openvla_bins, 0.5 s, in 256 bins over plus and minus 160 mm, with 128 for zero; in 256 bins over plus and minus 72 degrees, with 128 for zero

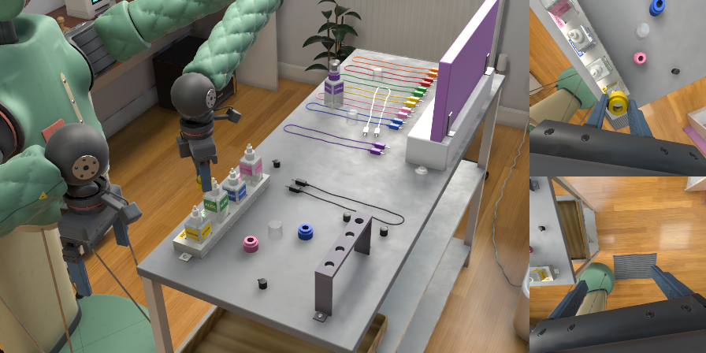R -258 138 1057, 4 82 58, -32 56 -76, 110. L -131 9 1422, 5 81 58, 31 54 -78, 34. Base. Camera 998, -4 -82 -58

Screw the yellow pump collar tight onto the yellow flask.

128 128 128 128 128 128 255 110 149 135 127 109 115 58 128 128 128
